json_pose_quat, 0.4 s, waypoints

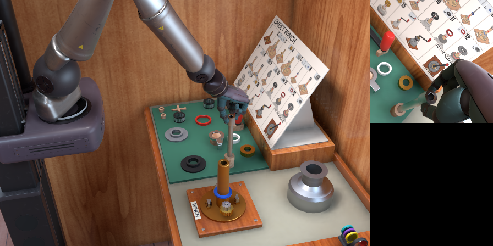R 525 22 193, 0 0 -100, 94 34 0, 7, tips 15 33 124, 15 65 125, 7 43 64, -10 41 57, -21 40 52. Base. Camera 206 -1041 954, 14 81 -57, 98 -19 -3
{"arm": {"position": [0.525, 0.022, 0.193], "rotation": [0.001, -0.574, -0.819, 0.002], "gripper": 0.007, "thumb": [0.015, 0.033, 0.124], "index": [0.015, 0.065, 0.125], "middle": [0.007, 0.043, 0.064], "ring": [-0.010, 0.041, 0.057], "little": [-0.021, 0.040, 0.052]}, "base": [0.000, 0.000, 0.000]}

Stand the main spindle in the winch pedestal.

{"arm": {"position": [0.521, 0.014, 0.261], "rotation": [0.000, -0.582, -0.813, 0.002], "gripper": 0.000, "thumb": [0.017, 0.052, 0.116], "index": [0.018, 0.045, 0.118], "middle": [0.007, 0.044, 0.063], "ring": [-0.011, 0.042, 0.056], "little": [-0.021, 0.041, 0.052]}}
